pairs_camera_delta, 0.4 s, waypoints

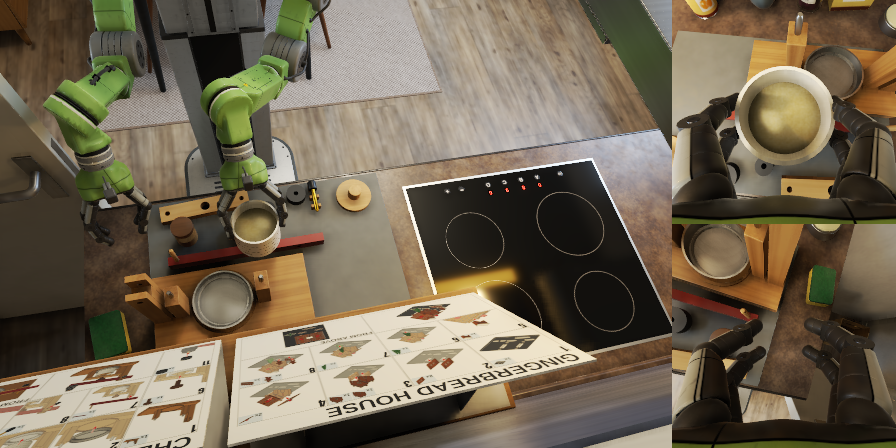R -422 10 917, 2 79 61, -84 35 -42, 45, tips 18 -31 147, 18 30 147, -18 30 147, -18 -31 147. L -170 -2 974, 13 87 47, -95 24 -18, 91, tips 18 55 147, 18 -52 147, -18 -52 147, -18 54 147. Base. Camera 1057, 9 -39 -91

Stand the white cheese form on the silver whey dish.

R: position x=+0 y=+0 z=+0 rotation rx=+0.0 ry=+0.0 rz=-0.1 grip=+1 thumb thumb_x=+0 thumb_y=+0 thumb_z=+0 index index_x=+0 index_y=+0 index_z=+0 middle middle_x=+0 middle_y=+0 middle_z=+0 ring ring_x=+0 ring_y=+0 ring_z=+0 | L: position x=-74 y=+59 z=-28 rotation rx=-0.1 ry=-0.1 rz=+0.7 grip=-16 thumb thumb_x=+0 thumb_y=-12 thumb_z=+0 index index_x=+0 index_y=+19 index_z=-1 middle middle_x=+0 middle_y=+20 middle_z=-1 ring ring_x=+0 ring_y=-22 ring_z=+0 | base forward=+0 left=+0 turn_left=+0.0
